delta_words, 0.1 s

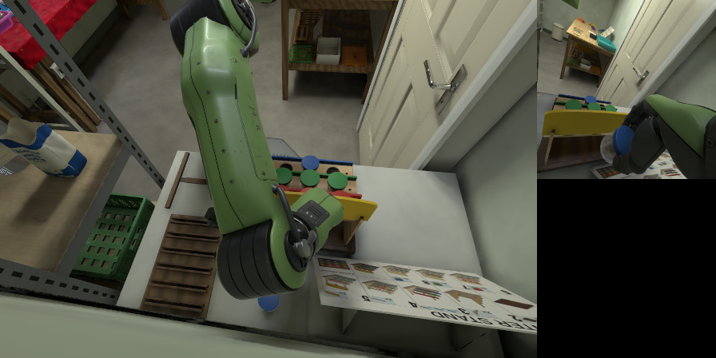R 43 437 168, 2 100 9, 67 -8 74, 44, tips 15 16 124, 24 75 125, 6 76 125, -11 43 56. Base. Camera 741, -5 85 52, 100 6 0

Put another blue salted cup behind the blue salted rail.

R right 22 up 46 away 16 tipaway 3 ccw 6 close 14t501512498i499494499m500493498r500500500 B500500500
